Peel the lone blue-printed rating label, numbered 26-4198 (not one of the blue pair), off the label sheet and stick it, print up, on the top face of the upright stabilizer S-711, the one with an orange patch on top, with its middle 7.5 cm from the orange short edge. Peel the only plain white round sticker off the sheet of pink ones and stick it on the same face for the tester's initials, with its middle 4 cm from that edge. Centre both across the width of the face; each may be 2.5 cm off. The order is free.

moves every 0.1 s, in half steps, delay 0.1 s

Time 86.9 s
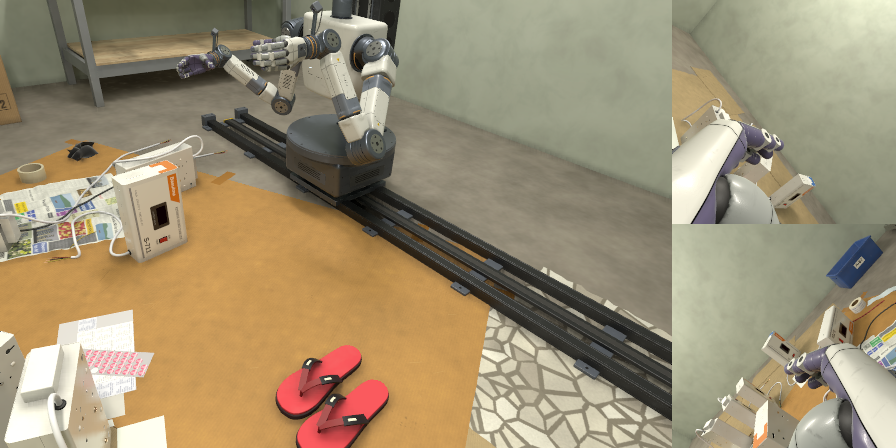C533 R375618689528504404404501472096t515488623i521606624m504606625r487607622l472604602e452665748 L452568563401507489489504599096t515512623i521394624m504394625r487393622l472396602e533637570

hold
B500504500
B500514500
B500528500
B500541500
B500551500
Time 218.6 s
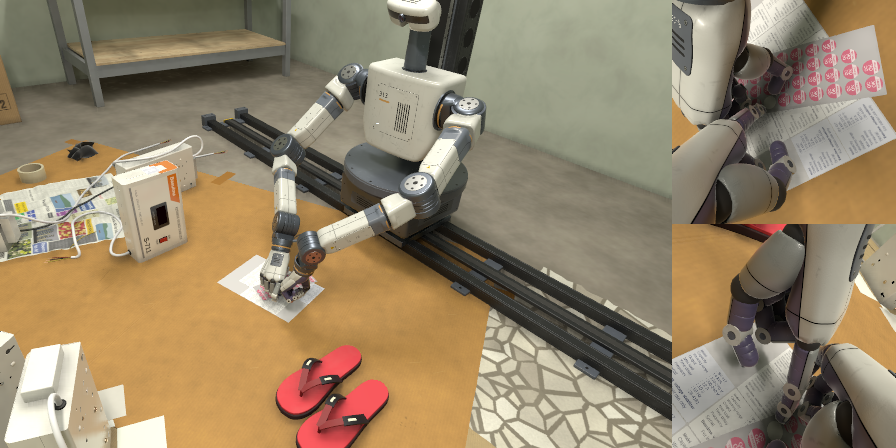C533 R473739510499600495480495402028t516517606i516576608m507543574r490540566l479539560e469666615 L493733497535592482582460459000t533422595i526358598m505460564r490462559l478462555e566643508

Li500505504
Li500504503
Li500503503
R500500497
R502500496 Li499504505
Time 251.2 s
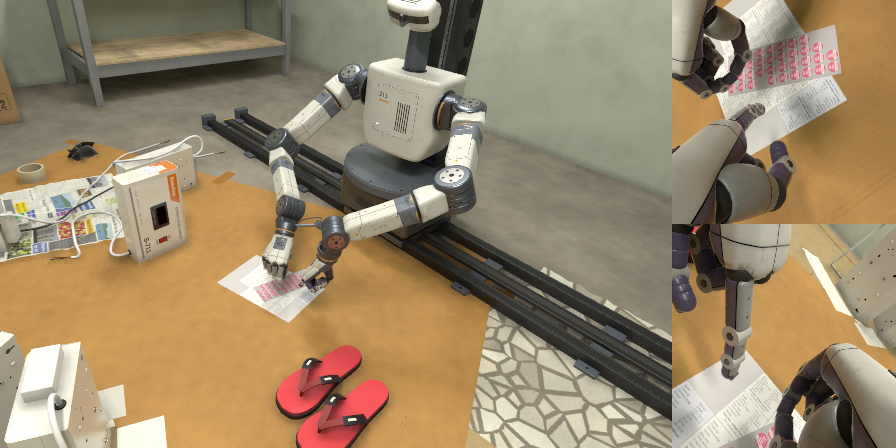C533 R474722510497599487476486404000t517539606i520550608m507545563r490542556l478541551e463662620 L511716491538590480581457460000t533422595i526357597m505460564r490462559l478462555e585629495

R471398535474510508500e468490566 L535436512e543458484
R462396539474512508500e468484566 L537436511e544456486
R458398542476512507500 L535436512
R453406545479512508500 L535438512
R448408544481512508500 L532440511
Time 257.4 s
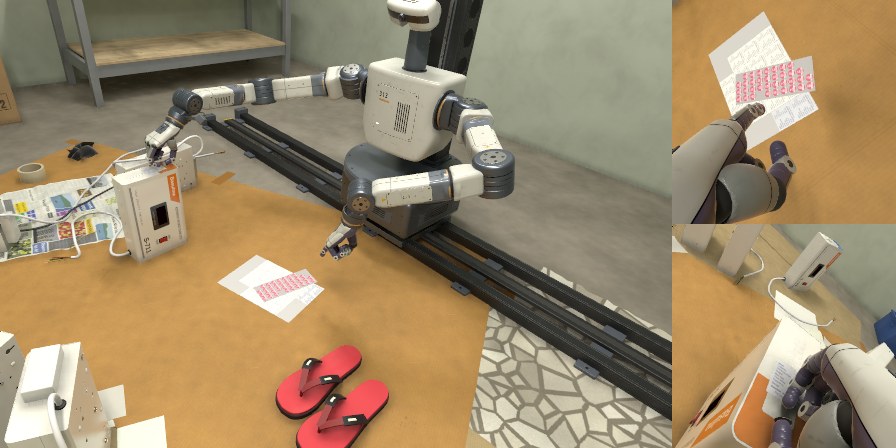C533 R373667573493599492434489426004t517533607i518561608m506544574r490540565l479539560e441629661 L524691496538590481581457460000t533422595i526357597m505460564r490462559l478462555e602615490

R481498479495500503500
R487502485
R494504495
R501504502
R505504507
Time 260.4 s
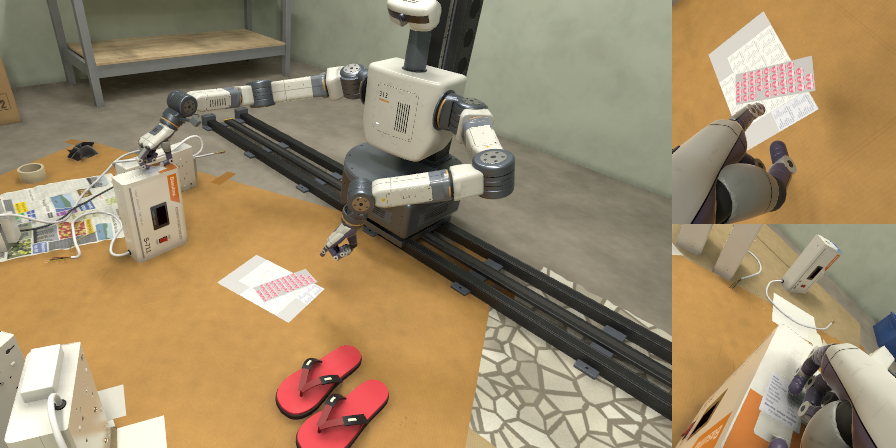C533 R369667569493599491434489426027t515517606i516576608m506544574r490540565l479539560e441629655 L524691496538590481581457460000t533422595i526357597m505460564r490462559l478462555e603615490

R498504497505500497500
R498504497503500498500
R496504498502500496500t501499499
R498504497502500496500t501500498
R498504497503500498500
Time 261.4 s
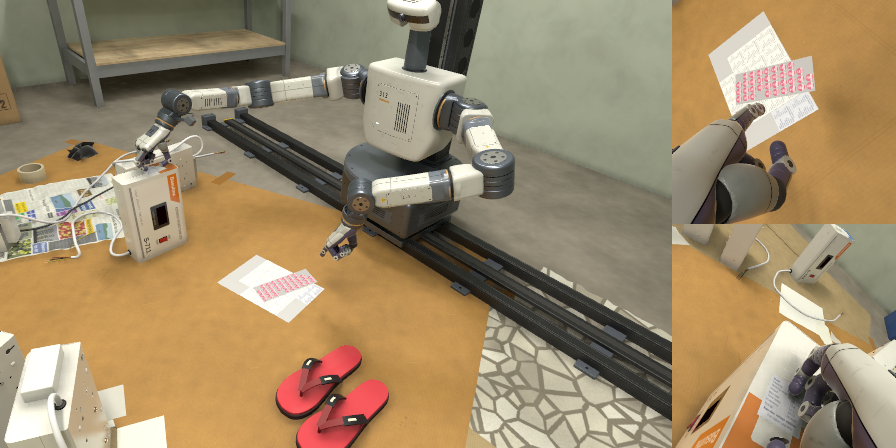C533 R369668568497600497434496425028t517517606i516576608m506544574r490540565l479539560e440628649 L524691496538590481581457460000t533422595i526357597m505460564r490462559l478462555e603615490

hold
hold
R500494500 L506466481503492505500
R500486500 L511432463504484509500
R500480500t499499499 L514410451505480514500
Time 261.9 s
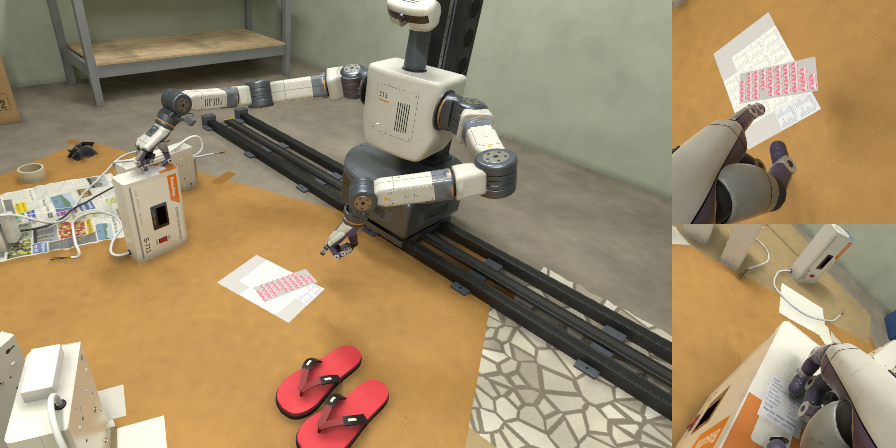C533 R369667568497600497434496425028t517517606i516576608m506544574r490540565l479539560e440628649 L525687494537591483583459462000t533422595i526357597m505460564r490462559l478462555e604614490

R499482498t499500500 L515416455504482512500e546468502
R499488498 L515414452504480512500e541466503
R500494500e498492501 L514414454504480512500e541472506
L514414454505480514500e538476505
L513420456505482511500
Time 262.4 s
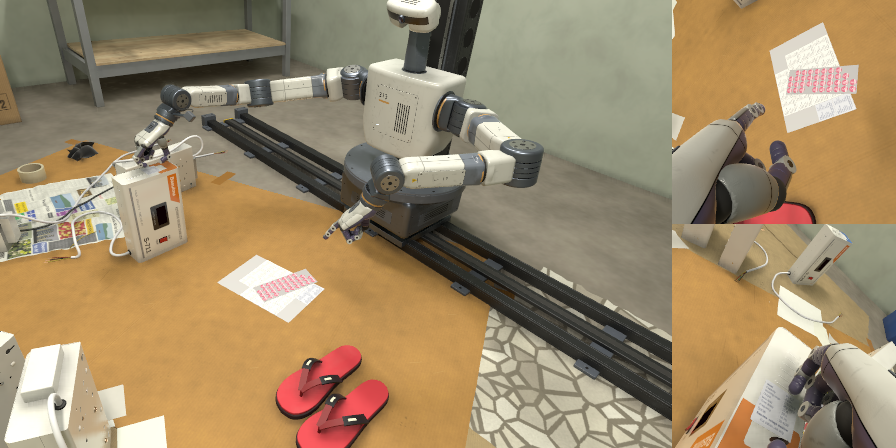C533 R369664568497600497434496425028t516517606i516576608m506544574r490540566l479539560e440627649 L528665482528596492593471476000t533422595i526357597m505460564r490462559l478462555e616607491

L509450471505488507500
L504480488
hold
hold
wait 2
B500499500
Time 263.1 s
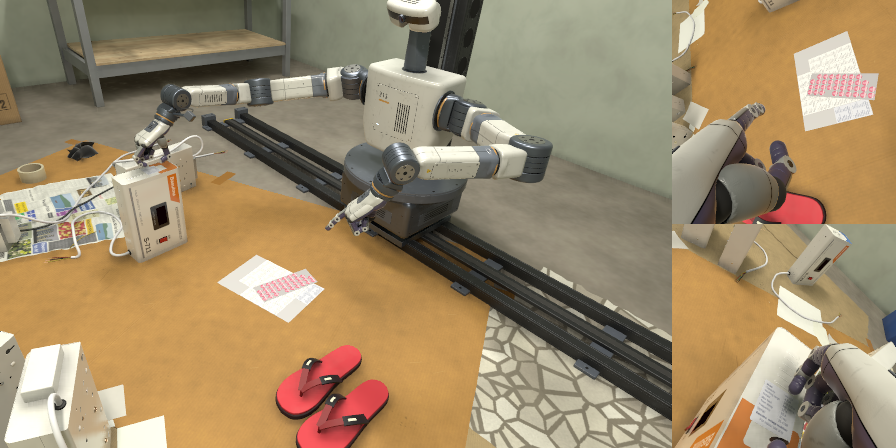C533 R369664568497600497434496425028t516517606i516576608m506544574r490540565l479539560e440626649 L530656477524597496595475482000t533422595i526357597m505460564r490462559l478462555e620604491

R502500496
R504500495 B500497500
R505500494 B499496500
R505502494 B499496500
R507500493 B500495500
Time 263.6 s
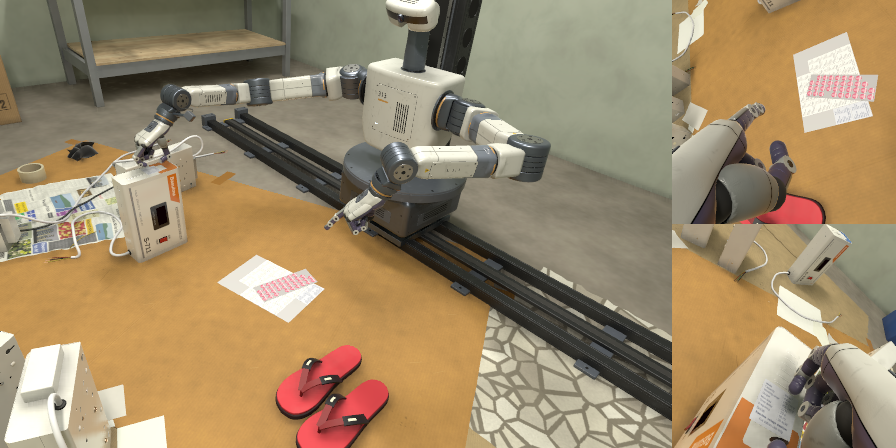C533 R368664569497600497434496425028t516517606i516576608m506544574r490540566l479539560e439626650 L529656479524597496595475482000t533422595i526357597m505460564r490462559l478462555e619604492

R509502489 L500502500 B500494500
R510500490 B499493500
R511500488 B499493500
R511500488 B499492500
R514500485 B499491500
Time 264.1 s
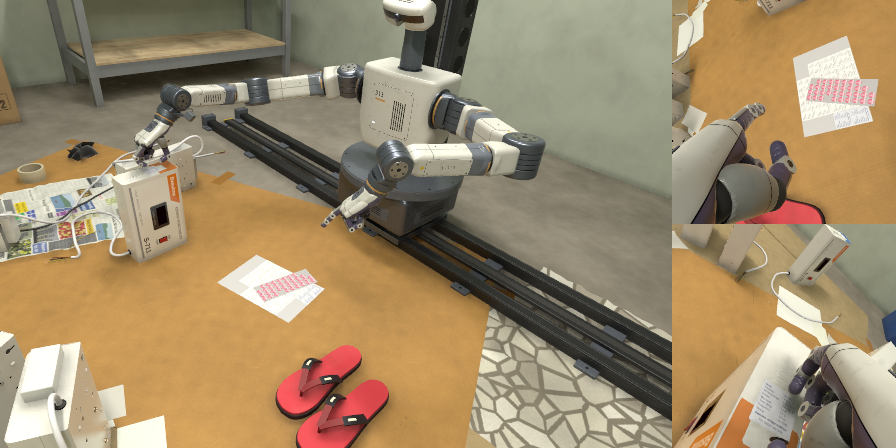C533 R368664568497600497434496425028t516517606i516576608m506544574r490540566l479539560e437626652 L527657481524597496595475482000t533422595i526357597m505460564r490462559l478462555e617604495

R514500485 B499490500
R515502482 B499490500
R515500482 B499489500
R516500481 B499488500
R518500480 B499487500
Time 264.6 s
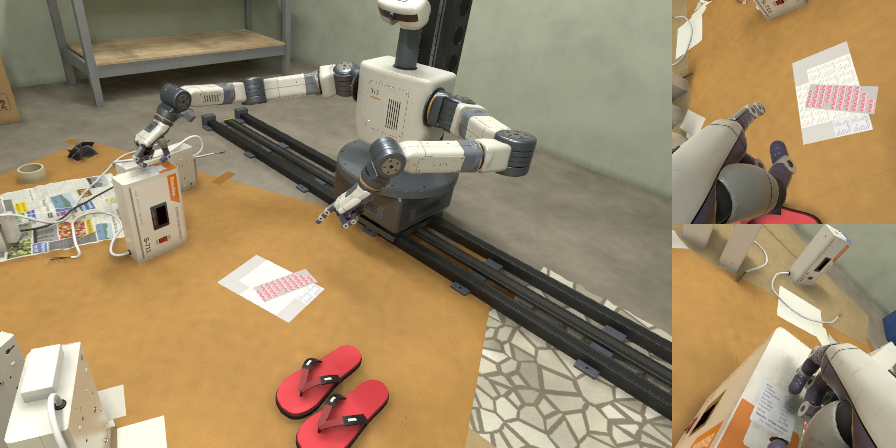C533 R368664568497600497434496425028t516517606i516576608m506544574r490540566l479539560e433627654 L523657485524597496595475482000t533422595i526357597m505460564r490462559l478462555e613604499

R519500479 B499487500
R519500479 B498487500
R519500479 B498486500
R521500478 B499486500
R522502475 B499485500
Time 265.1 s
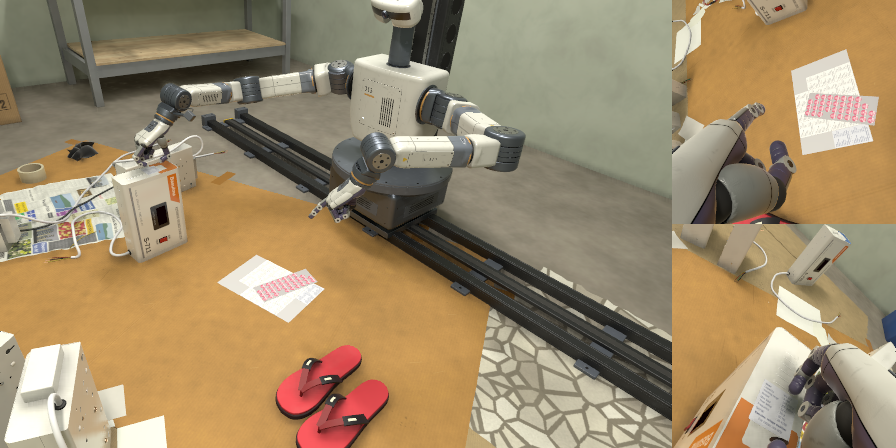C533 R368664568497600497434495425028t516517606i516576608m506544574r490540565l479539560e429627658 L518657491524597496595475482000t533422595i526357597m505460564r490462559l478462555e608604504

R522500475e500494490 B498485500
R522500475 B498484500
R523498477 B499484500
R525500473 B499483500
R525500473 B498483500
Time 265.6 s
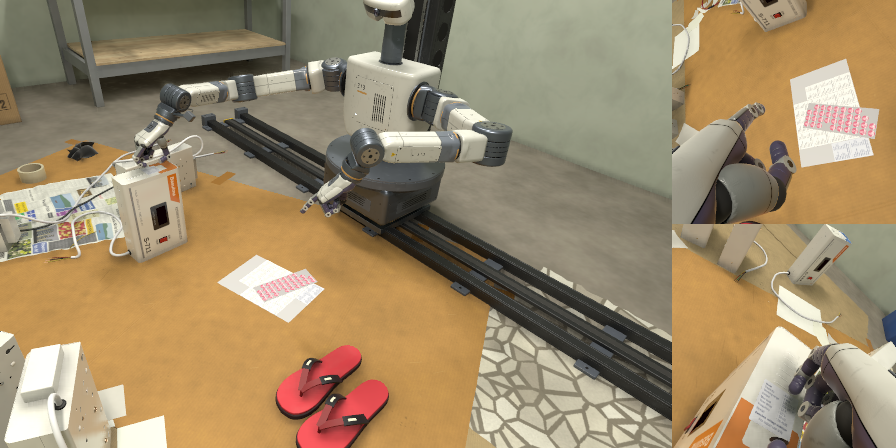C533 R368664568497600497434496425028t516517606i516576608m506544574r490540566l479539560e423627661 L512657497524597496595475482000t533422595i526357597m505460564r490462559l478462555e603604510

R525498473 B498483500
R523500474 B498483500
R525500473 B498483500
R525498473 B499482500
R525500473 B499483500
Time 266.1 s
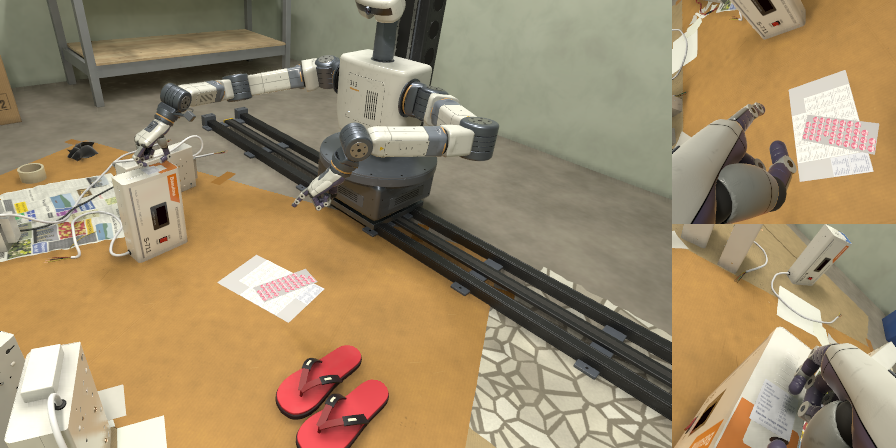C533 R368664568497600497434495425028t516517606i516576608m506544574r490540566l479539560e418628664 L506657504524597496595475482000t533422595i526357597m505460564r490462559l478462555e597604517

R525500473 B498483500
R525500473 B498483500
R523502474 B498482500
R524500471 B498483500
R523500474 B498483500
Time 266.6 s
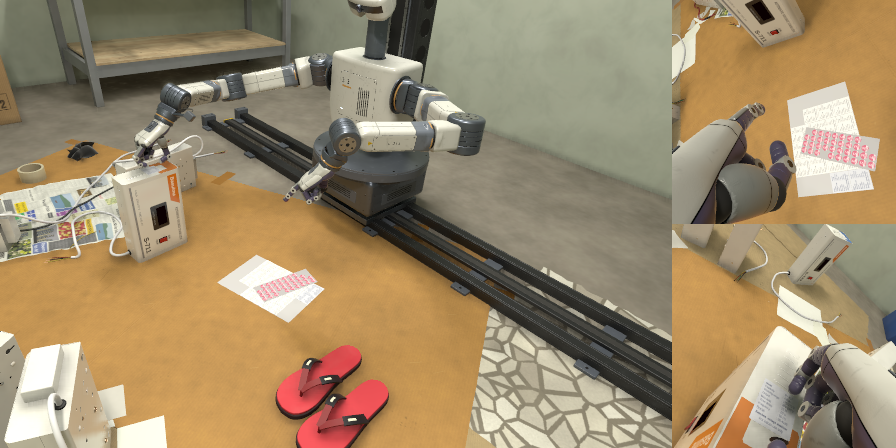C533 R368664569497600497434496425028t516517606i516576608m506544574r490540566l479539560e412628666 L500657511524597496595475482000t533422595i526357597m505460564r490462559l478462555e590604524

R525500473 B498483500
R525500473 B499483500
R523500474 B499484500
R522500475 B498484500
R523500477e503492483 B498484500
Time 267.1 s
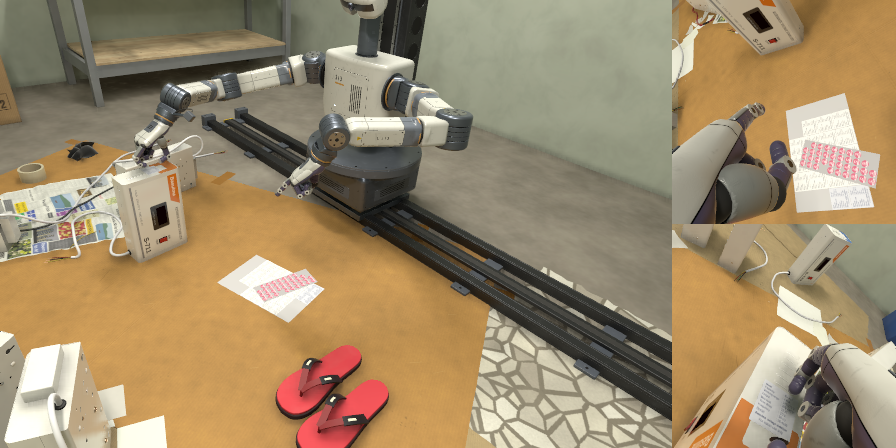C533 R368664568497600497434496425028t516517606i516576608m506544574r490540566l479539560e407629668 L493657517524597496595475482000t533422595i526357597m505460564r490462559l478462555e584604531

R520500476e505494482 B498485500
R520500476e506500481 B499485500
R521500478e506502481 B499485500
R519502479e505498482 B498486500
R519496479 B499487500
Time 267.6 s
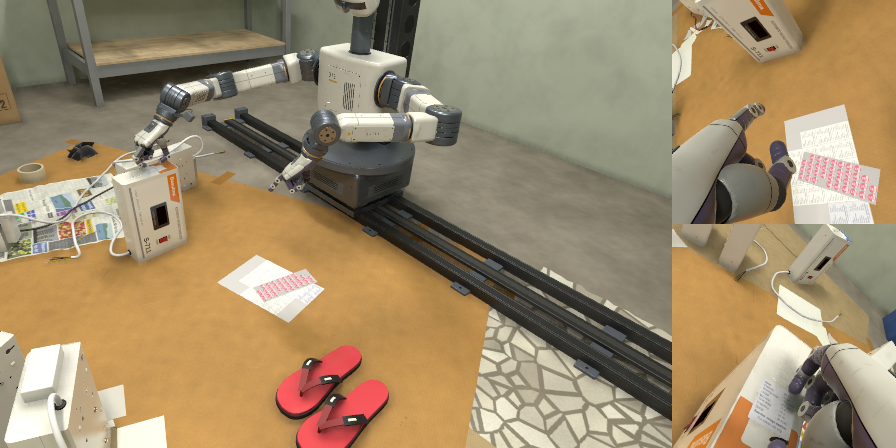C533 R368664569497600497434496425028t516517606i516576608m506544574r490540566l479539560e403628669 L488657524524597496595475482000t533422595i526357597m505460564r490462559l478462555e578604537

R518500480 B499488500
R518502480 B498488500
R518500480 B499488500
R516502484 B499489500
R514500485 B499490500
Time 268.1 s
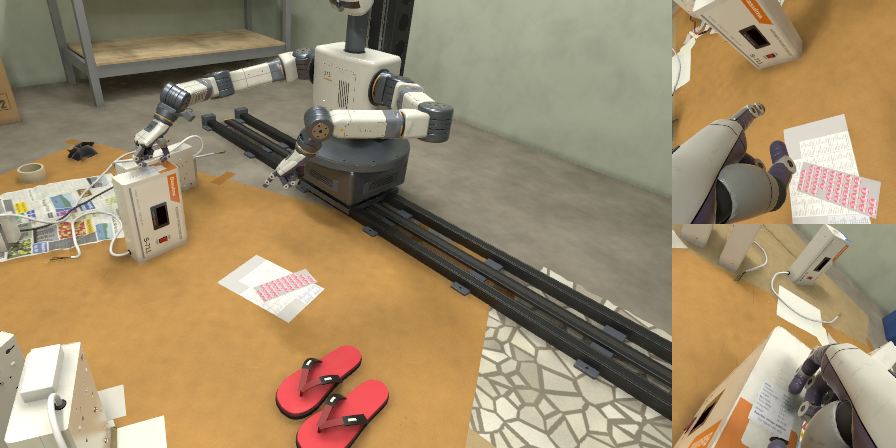C533 R368664569497600497434496425028t516517606i516576608m506544574r490540566l479539560e400628670 L483657529524597496595475482000t533422595i526357597m505460564r490462559l478462555e574604542

R514498485 B499491500
R512502486 B499491500
R511498488 B500492500
R509502489 B499493500
R509500489 B499494500
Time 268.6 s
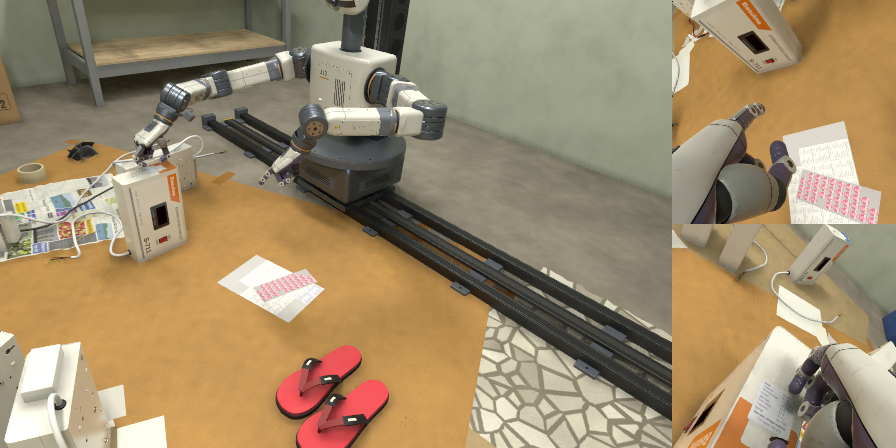C533 R368664569497600497434496425028t516517606i516576608m506544574r490540566l479539560e398628670 L480657532524597496595475482000t533422595i526357597m505460564r490462559l478462555e570604546

R509498491 B500494500
R505502494 B499495500
R505498494 B499496500
R504500495 B500497500
hold
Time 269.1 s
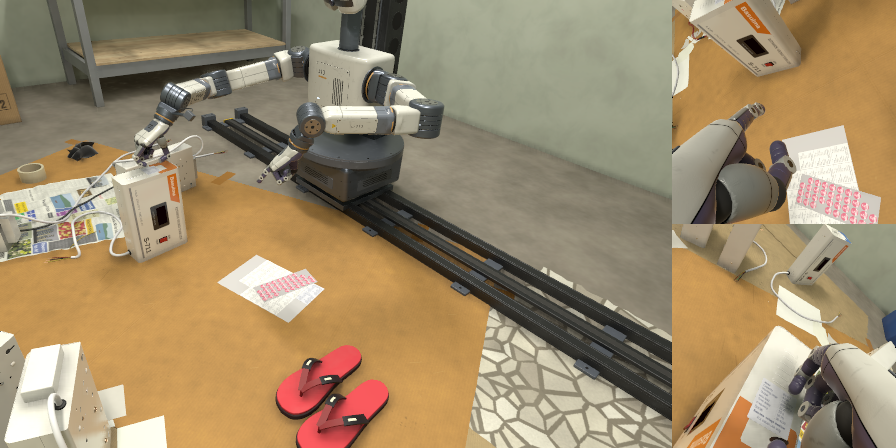C533 R368664569497600497434496425028t516517606i516576608m506544574r490540566l479539560e397628671 L478657534524597496595475482000t533422595i526357597m505460564r490462559l478462555e568604548

R502500499
R505500497 B500499500
R509500491 B500499498
R511500485500498500500 B500500494
R515500477500496500500 B500500490
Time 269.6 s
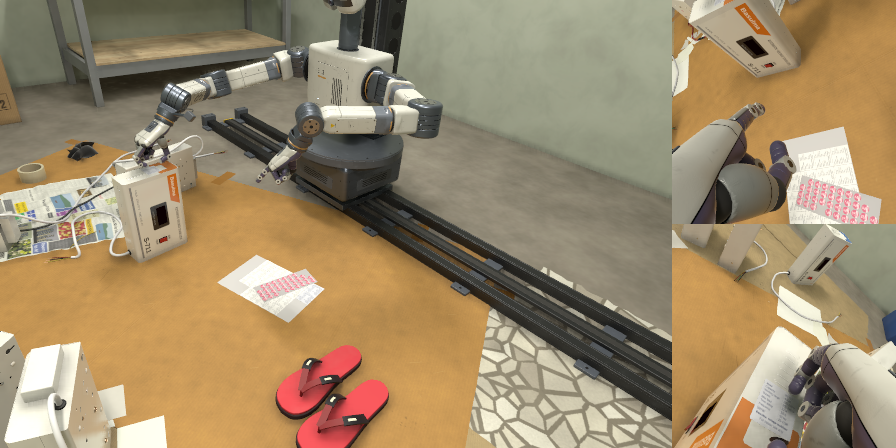C533 R369664568497600497433496425028t516517606i516576608m506544574r490540566l479539560e397628670 L477657535524597496595475482000t533422595i526357597m505460564r490462559l478462555e568604548

R522500469500494500500 B500500487
R528500463500492500500 B500500484
R532498458500492500500 B500500482
R534500454500492500500 B500500480
R536500450500492500500 B500500479
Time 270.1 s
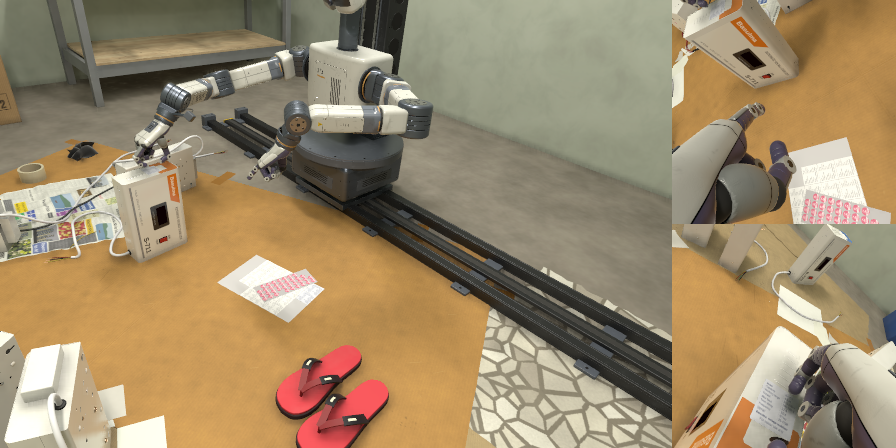C533 R369664568497600497434496425028t516517606i516576608m506544574r490540566l479539560e400628670 L469657538524597494594475476000t533422595i526357597m505460564r490462559l478462555e561604546

R536500450500490500500 B500500478
R537500452498490501500e521490461 B500500479
R534500454498492501500e521488463 B500500480
R532500458500494500500 B500500482
R526500464500494500500 B500500484
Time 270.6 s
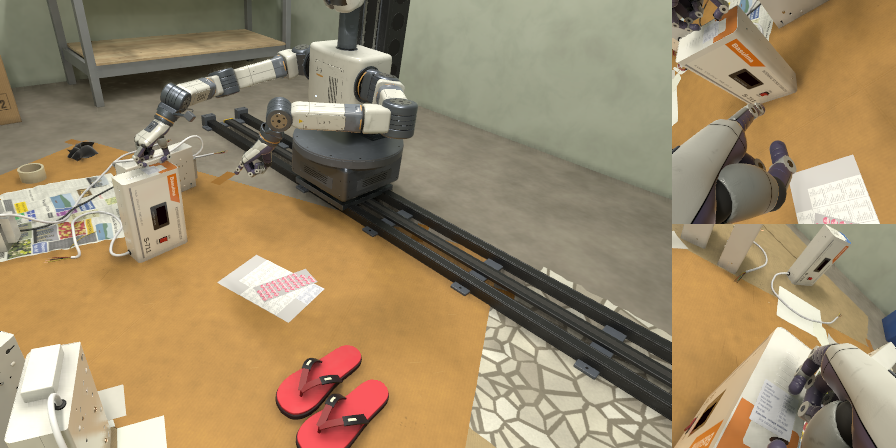C533 R368664568497600497433495426028t516517606i516576608m506544574r490540566l479539560e405626669 L458656542524597492592475469000t533422595i526357597m505460564r490462559l478462555e550604544

R520500473500494500500 B500500488
R513500481 B500500491
R509500489500498500500
hold
hold
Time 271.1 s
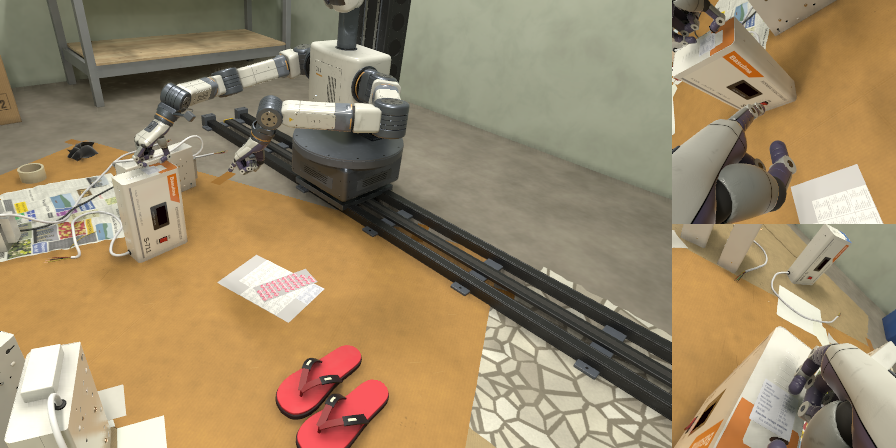C533 R369664568497600497434496425028t516517606i516576608m506544574r490540566l479539560e408625668 L453657545523597492591475466000t533422595i526357597m505460564r490462559l478462555e544604543

hold
hold
R502500496500486500500 L464498491
R501502492498472501500 L428496485500502500500
R501504492498464501500 L400498490500504500500
R501504492498462501500 L391498498501504502500
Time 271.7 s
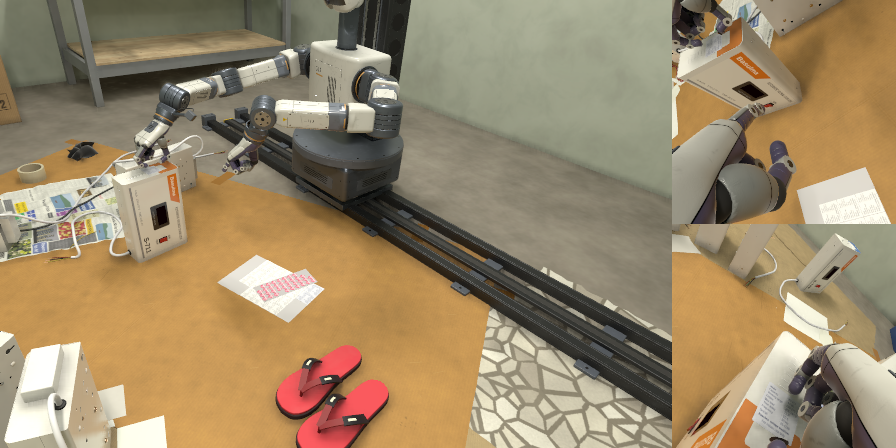C533 R369664567497600496441495419028t516517606i516576608m506544574r490540566l479539560e408625668 L446656543523597492591475465000t533422595i526357597m505460564r490462559l478462555e537604543

R504504492498462501500 L385498510500504503500e385498532
R504506492497464500500 L386502519e387500541
R505506494497468500500 L386502529498504501500e388500552
R504506495498472501500 L391506536500504503500
R502506496498484501500 L402506538
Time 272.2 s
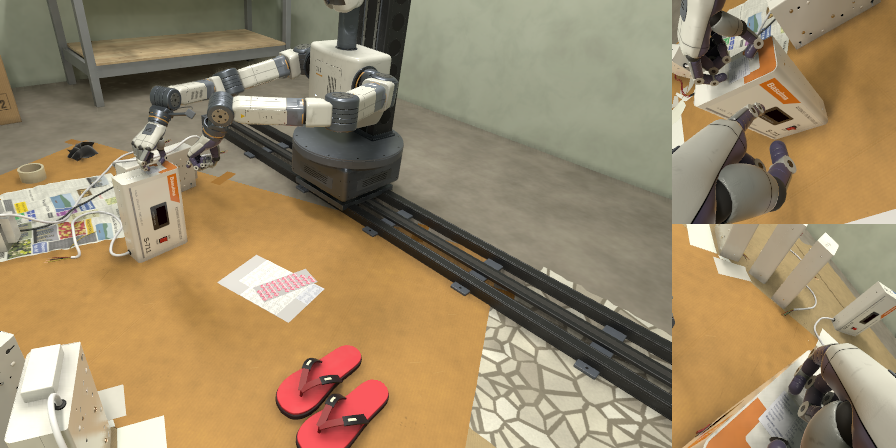C533 R370665566498600494467494406028t516517606i516576608m506544574r490540566l479539560e409626666 L421656545522597492590476463000t533422595i526357597m505460564r490462559l478462555e508604552

R499506498 L413508537498504501500
L428508534498504501500
L441508532
L456508524500502503500
L467508519
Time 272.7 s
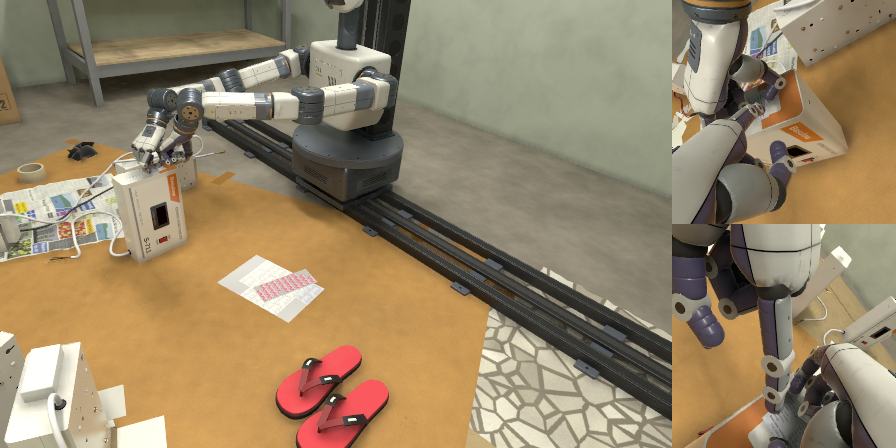C533 R370667565498600493476493403028t516517606i516576608m506544574r490540566l479539560e410626666 L397658554521597491589477460000t533422595i526357597m505460564r490462559l478462555e485607569

L483506510
hold
hold
hold
L497504500
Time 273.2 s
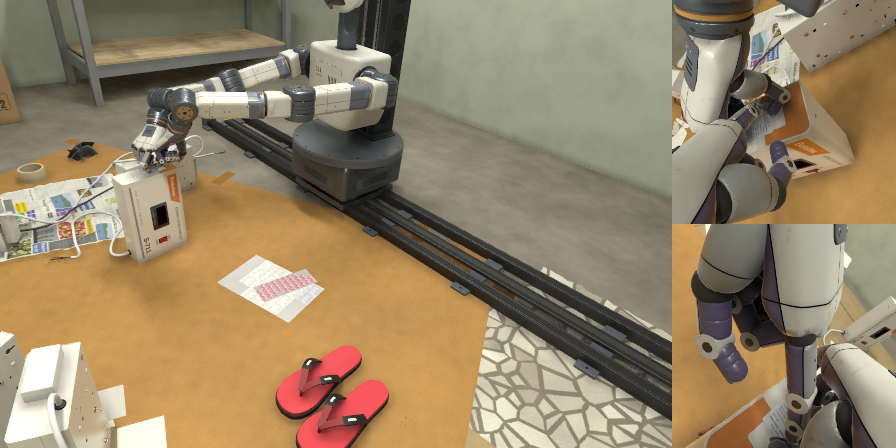C533 R370667565498600493476493403028t516517606i516576608m506544574r490540566l479539560e410626666 L393659557520597491588478459000t533422595i526357597m505460564r490462559l478462555e480608574

L496510501
L497514502
L499510498
L500506497
L500502500
